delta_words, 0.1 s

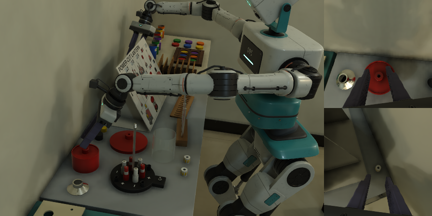R -101 671 1774, -30 87 -40, -79 1 61, 36. L -211 714 1046, -52 85 -5, -10 0 100, 40. Base. Camera 819, 3 48 88, 100 -7 0

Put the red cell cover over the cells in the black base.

R left 24 down 44 near 24 tipnear 4 tipleft 4 L left 1 down 3 near 1 tipaway 0
